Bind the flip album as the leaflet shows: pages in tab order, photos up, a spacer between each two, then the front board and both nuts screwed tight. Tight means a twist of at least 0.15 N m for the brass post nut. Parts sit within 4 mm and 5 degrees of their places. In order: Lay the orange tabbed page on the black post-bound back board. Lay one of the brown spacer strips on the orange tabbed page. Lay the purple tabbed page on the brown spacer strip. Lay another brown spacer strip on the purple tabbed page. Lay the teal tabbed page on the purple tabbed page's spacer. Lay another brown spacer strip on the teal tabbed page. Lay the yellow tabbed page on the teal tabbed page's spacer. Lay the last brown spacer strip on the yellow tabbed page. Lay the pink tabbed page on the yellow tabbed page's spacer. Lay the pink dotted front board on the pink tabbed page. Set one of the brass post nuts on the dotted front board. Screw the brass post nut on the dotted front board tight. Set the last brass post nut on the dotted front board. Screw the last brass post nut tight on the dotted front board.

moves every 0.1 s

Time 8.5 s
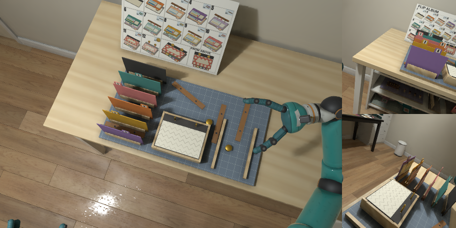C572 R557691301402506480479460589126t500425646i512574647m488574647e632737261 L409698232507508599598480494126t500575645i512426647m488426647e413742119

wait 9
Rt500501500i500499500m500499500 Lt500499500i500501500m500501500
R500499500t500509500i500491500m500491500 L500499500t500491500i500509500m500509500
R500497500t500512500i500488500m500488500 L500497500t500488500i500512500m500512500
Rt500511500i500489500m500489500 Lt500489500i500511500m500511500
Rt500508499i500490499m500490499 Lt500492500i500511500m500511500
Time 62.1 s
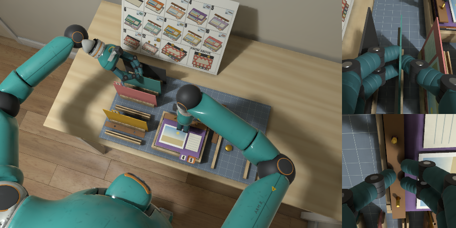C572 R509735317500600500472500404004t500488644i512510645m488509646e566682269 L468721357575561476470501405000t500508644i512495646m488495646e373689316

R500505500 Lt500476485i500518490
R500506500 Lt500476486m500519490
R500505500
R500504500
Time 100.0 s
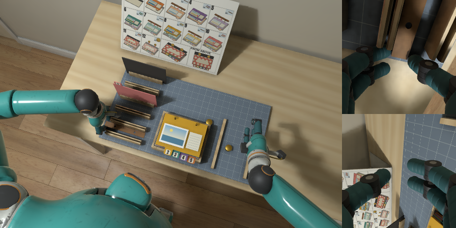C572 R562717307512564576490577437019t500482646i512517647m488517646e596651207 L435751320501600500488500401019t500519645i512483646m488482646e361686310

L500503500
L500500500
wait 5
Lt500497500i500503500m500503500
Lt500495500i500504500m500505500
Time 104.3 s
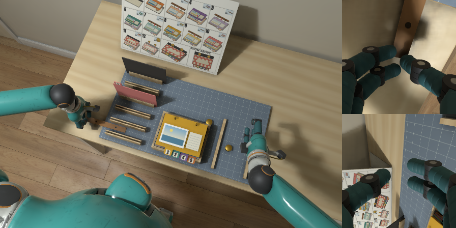C572 R562717307512564576490577437019t500482646i512517647m488517646e596651207 L417750324501600501490501400000t500510644i512489646m488495645e346677302

Lt500500499i500501500m500497501
Lt500505500i500497500m500491501
Lt500509501i500494500m500488501
Lm500490501
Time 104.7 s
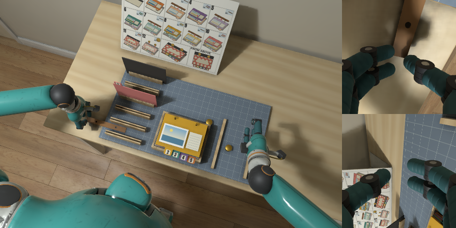C572 R562717307512564576490577437019t500482646i512517647m488517646e596651207 L417750324501600501490501400012t500516645i512486646m488487646e346677302

hold
hold
L500501500
hold
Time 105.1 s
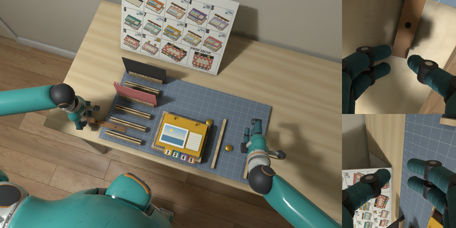C572 R562717307512564576490577437019t500482646i512517647m488517646e596651207 L417750324501600501490501400018t500518645i512483646m488483646e346677302

L500500500
L501499500
L503496499
L507495498500502500500
L513496497500504500500
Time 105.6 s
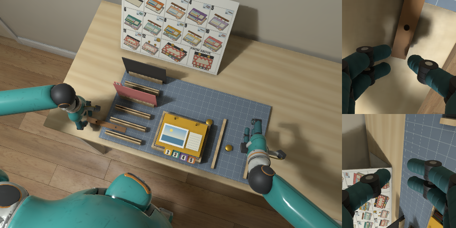C572 R562717307512564576490577437019t500482646i512517647m488517646e596651207 L419748324501600501489501401018t500519645i512483646m488483646e347678302

L519499495499506500500
L521500494499508500500
L522500494500508500500
L521501494500508500500
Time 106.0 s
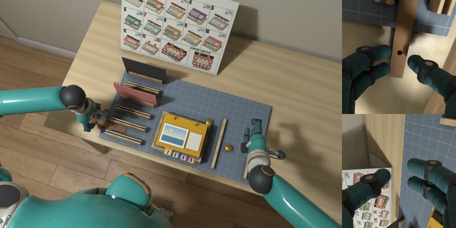C572 R562717307512564576489577437019t500482646i512517647m488517646e596651207 L427748322501600500479500402018t500519645i512483646m488483646e353681307

L520501495500507500500
L515500497500505500500
L509500498500503500500
L504500499500502500500
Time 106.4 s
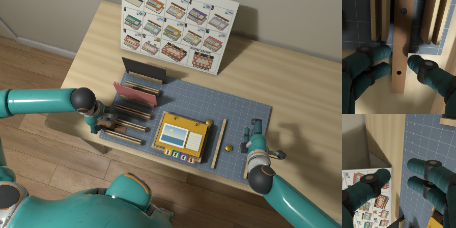C572 R562717307512564576489577437019t500482646i512517647m488517646e596651207 L434748320501600500471500404018t500519645i512483646m488483646e359684310

hold
hold
L500501500
L501502499
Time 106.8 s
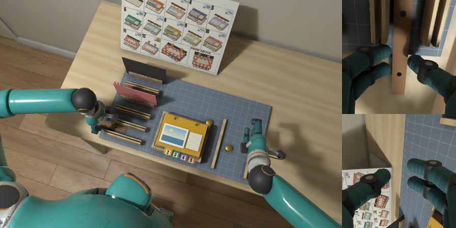C572 R562717307512564576490577437019t500482646i512517647m488517646e596651207 L434748320501600500470500405018t500519645i512483646m488483646e359684310

L501504499
L500505499
L500504500
L500503500
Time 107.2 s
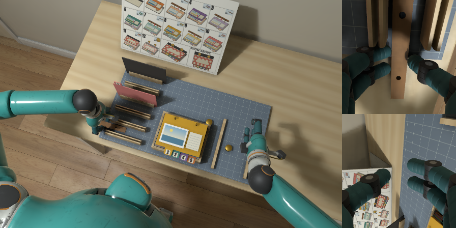C572 R562717307512564576490577437019t500482646i512517647m488517646e596651207 L434750320501600500470500405018t500519645i512483646m488483646e359685310

L500502500
hold
hold
Lt500496500i500503500m500503500
Li500504500m500504500
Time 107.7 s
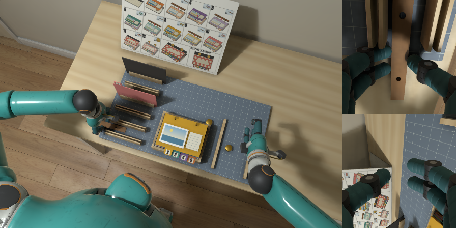C572 R562717307512564576490577437019t500482646i512517647m488517646e596651207 L434751319501600500470500405016t500517645i512484646m488484646e359686310

Lt500496500i500504500m500504500
Lt500496500i500504500m500504500
Lt500501500i500499500m500505500
Lt500499499i500501499m500501499
Lt500495498i500503499m500503499
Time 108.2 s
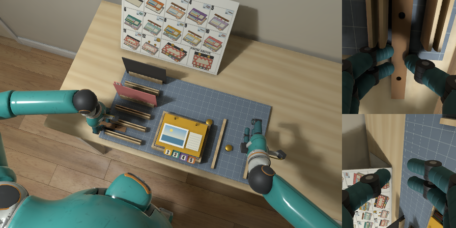C572 R562717307512564576490577437019t500482646i512517647m488517646e596651207 L434750320501600500470500405011t500515645i512486646m488488647e359686310

Li500504499m500502498
Lm500503499
L500500500t500497499i500503499
L500498500
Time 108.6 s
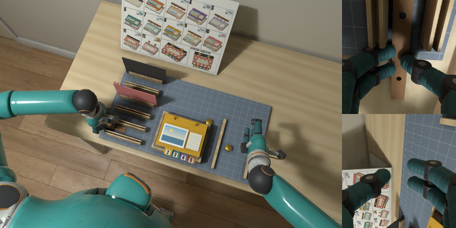C572 R562717307512564576489577437019t500482646i512517647m488517646e596651207 L434750320501600500470500405005t500510644i512488646m488489645e359686310

L500493500
L500488500
L501482500
L502478500
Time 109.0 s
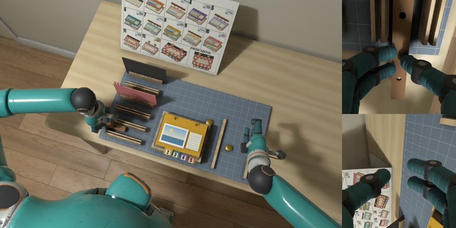C572 R562717307512564576490577437019t500482646i512517647m488517646e596651207 L434745320501600500470500405004t500510644i512489645m488489646e359683310

L506477500
L513477499e510489509
L523479498e521493514
L532481497500501500500
